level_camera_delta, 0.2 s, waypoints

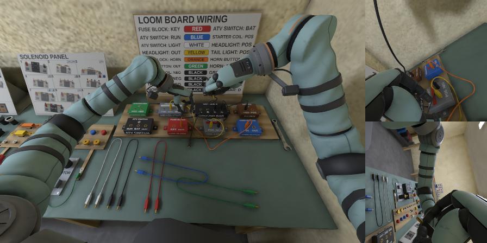R 65 233 302, -43 83 35, -87 -26 -42, 0, tips 16 30 90, 16 47 91, 5 38 52. L 6 384 400, 14 98 -16, -97 10 -22, 12, tips 13 -22 104, 13 -56 106, 6 -37 62. Base. Head 14 43. Camera 545, -2 74 67, 100 2 0

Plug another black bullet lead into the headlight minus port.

R510552502511496497499t501518489i504483489m500500500 L520489481486495492501t500500500i500500500m500500500 B500500500
